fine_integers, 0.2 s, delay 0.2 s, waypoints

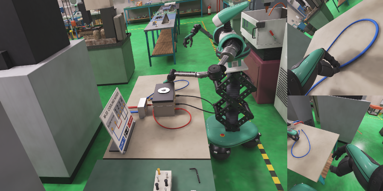R 369 -252 254, -2 49 -87, 100 4 0, 26, tips 15 26 124, 24 67 125, 6 67 125, -10 40 66, -21 39 60. L 545 260 17, 0 0 -100, -47 88 -1, 0, tips 15 -35 126, 24 -48 125, 6 -51 126, -10 -40 64, -21 -39 58. Base. Camera 374 1997 880, 21 -87 -45, -98 -16 -14
36866,-25215,25407,-18921,-19649,-4912,2587,1540,2617,12421,2400,6737,12521,645,6672,12487,-1023,4035,6589,-2119,3889,5978,54451,25956,1721,-7599,30447,-80,0,1513,-3533,12560,2388,-4850,12510,636,-5060,12639,-959,-4026,6411,-2104,-3908,5793,0,0,0

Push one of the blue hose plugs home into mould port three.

36857,-25270,25462,-18933,-19553,-4941,2592,1556,2568,12390,2475,6725,12547,648,6666,12490,-1029,4047,6558,-2090,3880,5983,54451,25956,2721,-7672,30495,-135,0,1627,-5496,11872,2148,-4125,12206,546,-4112,12096,-959,-4025,6124,-2021,-3909,5443,5,-33,-2
